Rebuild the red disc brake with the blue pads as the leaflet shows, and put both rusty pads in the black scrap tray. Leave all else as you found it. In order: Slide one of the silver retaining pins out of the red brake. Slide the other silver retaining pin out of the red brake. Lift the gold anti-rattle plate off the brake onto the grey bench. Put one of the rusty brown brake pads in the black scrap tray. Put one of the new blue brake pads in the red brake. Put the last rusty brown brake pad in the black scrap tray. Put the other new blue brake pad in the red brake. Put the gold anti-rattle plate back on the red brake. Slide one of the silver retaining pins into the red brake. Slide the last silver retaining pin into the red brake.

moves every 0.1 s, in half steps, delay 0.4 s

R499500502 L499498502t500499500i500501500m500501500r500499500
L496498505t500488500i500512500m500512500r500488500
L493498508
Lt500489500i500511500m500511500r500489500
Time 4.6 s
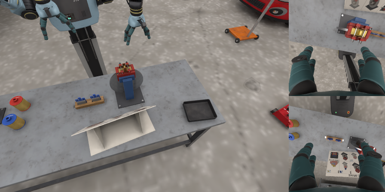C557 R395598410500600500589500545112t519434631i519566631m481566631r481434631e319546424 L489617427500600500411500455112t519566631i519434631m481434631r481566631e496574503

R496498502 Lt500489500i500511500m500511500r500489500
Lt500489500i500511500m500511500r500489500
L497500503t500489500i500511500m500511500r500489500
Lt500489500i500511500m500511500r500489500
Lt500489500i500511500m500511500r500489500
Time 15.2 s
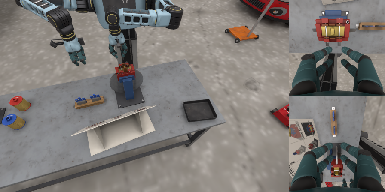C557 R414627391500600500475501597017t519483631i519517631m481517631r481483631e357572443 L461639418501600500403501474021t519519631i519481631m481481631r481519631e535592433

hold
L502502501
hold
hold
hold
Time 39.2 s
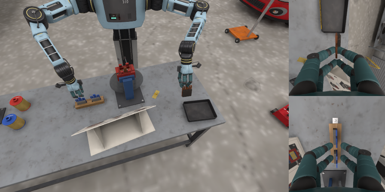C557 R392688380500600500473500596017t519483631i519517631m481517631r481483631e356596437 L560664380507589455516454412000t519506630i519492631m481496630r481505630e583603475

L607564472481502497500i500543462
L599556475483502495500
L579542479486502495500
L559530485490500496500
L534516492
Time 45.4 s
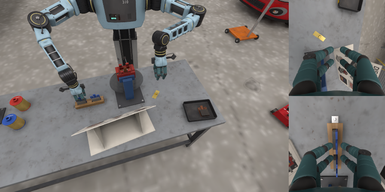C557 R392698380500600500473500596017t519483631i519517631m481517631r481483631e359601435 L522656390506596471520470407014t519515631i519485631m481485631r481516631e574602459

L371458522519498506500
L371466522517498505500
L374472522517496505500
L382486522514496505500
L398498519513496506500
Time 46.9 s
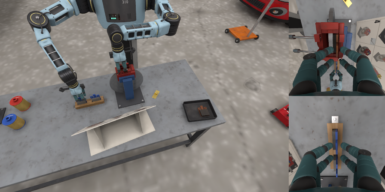C557 R392698380500600500473500596017t519483631i519517631m481517631r481483631e359601435 L465649399500600500527500404014t519515631i519485631m481485631r481516631e533599433

hold
L503500503
R504498501 L506500502
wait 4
Rt500505500i500495500m500495500r500505500 Lt500495500i500504500m500505500r500495500
hold
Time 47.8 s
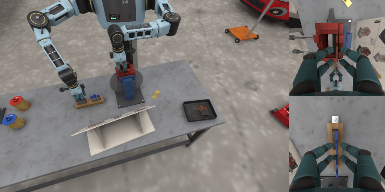C557 R392698380500600500473500596017t519483631i519517631m481517631r481483631e359601435 L465649399500600500527500404014t519515631i519485631m481485631r481516631e534599433

Rt500505500i500495500m500495500r500505500 Lt500495500i500504500m500505500r500495500
Rt500505500i500495500m500495500r500505500 Lt500495500i500504500m500505500r500495500
Rt500505500i500495500m500495500r500505500 Lt500495500i500504500m500505500r500495500
Rt500505500i500495500m500495500r500505500 Lt500495500i500504500m500505500r500495500
Rt500501500i500499500m500495500r500505500 Lt500497499i500502499m500503499r500498499
Rt500509496i500487494m500489495r500511495 L502500504t500485491i500522488m500520488r500480488
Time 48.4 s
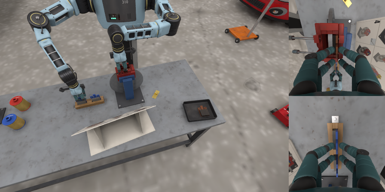C557 R392698380500600500473500596008t519488631i519513631m481513631r481487631e359601435 L465649399500600500527500404006t519510631i519488631m481489631r481511631e534599433

R500498503t500520488i500470481m500472482r500528482 Lt500474482i500537473m500535472r500465473
Rt500530479i500458465m500461466r500539466 Lt500470477i500543463m500540463r500460463
R500490503t500530478i500457462m500461463r500539463 L502492504t500471479
R502468504m500461464r500539464 L502470504r500461465
R505442504 L502442504
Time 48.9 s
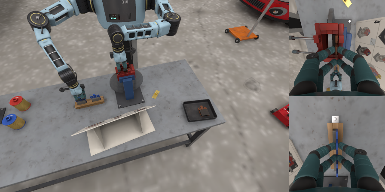C557 R392698380500600500473500596001t519492631i519509631m481506631r481494631e359601435 L465649399500600500527500404000t519507631i519490631m481494631r481506630e534599433

R506416505t500529480 L502416504
R515398508i500457462 L509404502
R529386512501500498500 L528406495496502499500
R545378518503500497500 L553420488491502498500
R557376523503500497500e499452507 L588446479487502497500
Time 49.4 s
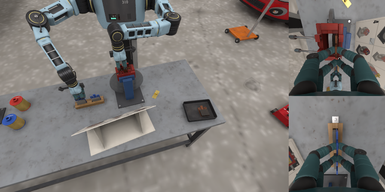C557 R392695380500600500473500596000t519494630i519508631m481504630r481496630e358599436 L465645399500600500527500404000t519505630i519491630m481496629r481505629e534598433

R564376527503500497500 L616474471484504494500
R568378528503500497500 L631498466481504494500
R573382529502500494500 L632516465481504494500
R576386532 L630532465481504494500
R580390533502498494500 L627544468481504494500
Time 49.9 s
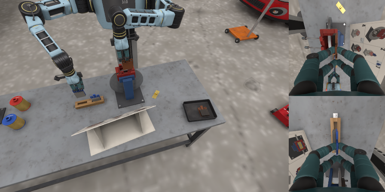C557 R397674382502600500473501596000t519494630i519508631m481504630r481496630e354590440 L470629397500600497526497403000t519505630i519491630m481496629r481505629e539590435

R586394536504498495500 L624554468481504494500
R593400539504500495500e541456480 L621562471480504493500
R602410542502500494500e548454479 L617568470478504494500
R608420544502500494500e555454477 L616572471478504494500
R613432547502500494500e563460473 L612576473480504496500
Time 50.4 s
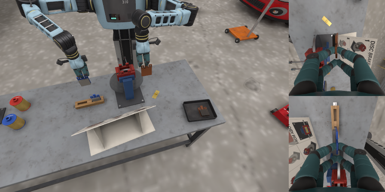C557 R414647388505600500473501596000t519494630i519508631m481504630r481496630e356581440 L500632388503598482522482404000t519505630i519491630m481496629r481505629e558593444

R618444548502500494500e570464471 L609580473480504496500
R624460550502500494500e579470471 L607582472478504494500t500473480i500542462
R625474552502500494500e583474472 L607584472478504494500
R627488553502500494500 L606584473478504494500
R621504550501500493500t500528480i500457460 L606582473477504496500
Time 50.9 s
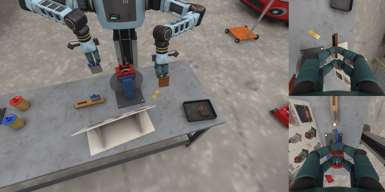C557 R435629396508600502473500596000t519494630i519508631m481504630r481496630e365572436 L525646381506595468518468407000t519505630i519491630m481496629r481505629e572599456

R598524541 L606582473477504496500
R569538531 L607580472479504497500
R537544519 L606578471479504497500
R513542509 L606576471480504496500
R502528504 L602570472480502496500
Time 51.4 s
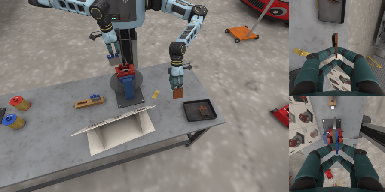C557 R461624406511599503473500596000t519494630i519508631m481504630r481496630e383566431 L548665374507589455514454412000t519505630i519491630m481496629r481505629e579605467

L592560477480502496500e491522492
L574544483484502497500
L552528487487502497500
L525514493
L508504497
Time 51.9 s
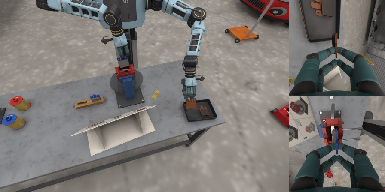C557 R471632409513599503473500596000t519494630i519508631m481504630r481496630e390568428 L571682367507582443511442419000t519505630i519491630m481496629r481505629e580611470

hold
hold
hold
L497496503
hold
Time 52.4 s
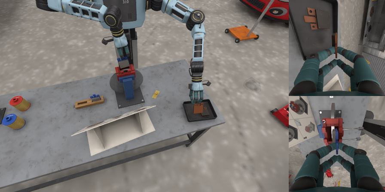C557 R471632409513599503473501596000t519494630i519508631m481504630r481496630e390568428 L582689364507577437509436424000t519505630i519491630m481496629r481505629e578613469

R495498503
R493498505
hold
R495498503
hold
hold
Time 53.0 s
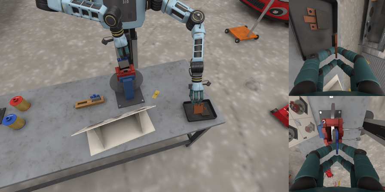C557 R471633409513599503473500596000t519494630i519508631m481504630r481496630e390568428 L582689364507577436509436424000t519505630i519491630m481496629r481505629e578614469

Lt500473482i500542462
R497502503501500498500
R497506503503500500500
R496508502506498500500
R496510502506498500500
R496510502506498500500t500528481
R496510502504498498500
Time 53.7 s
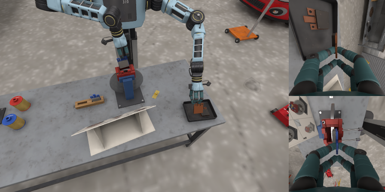C557 R470633410513599504473500596000t519494630i519508631m481504630r481496630e389569428 L582689364507577436509436424000t519505630i519491630m481496629r481505629e578614469

R495508503
R495504503501500498500
R493502505
R490500505
R493502505500500503500
